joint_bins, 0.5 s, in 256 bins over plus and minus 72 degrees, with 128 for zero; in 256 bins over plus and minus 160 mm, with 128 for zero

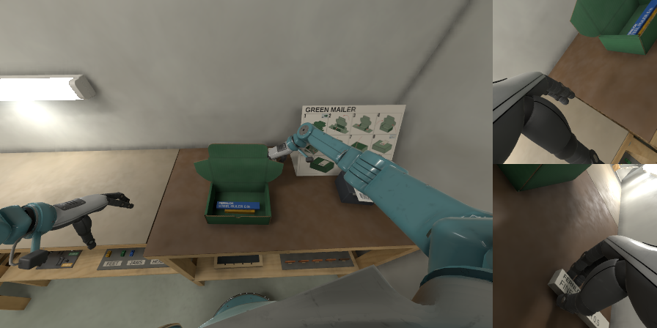R joints 60 31 -53 39 96 -60 -92, 607 -296 18, 22 -6 -97, 25 97 0, 24, tips 16 27 125, 21 65 126, 4 66 126. L joints 67 80 -78 126 67 -44 17, 414 281 147, 0 0 -100, -82 57 0, 96, tips 15 13 123, 21 -106 124, 4 -106 125. Torso joints 350. Base. Head -16 47. Camera 130 -22 586, 66 -19 -73, -27 -96 0

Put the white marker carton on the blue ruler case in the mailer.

128 128 128 128 128 128 128 16 129 139 123 127 122 125 128 126 126 128 128 128 128 128 128 128 255 128 128 128 128 128 128 128 128 128 128 128 128 128 128 128
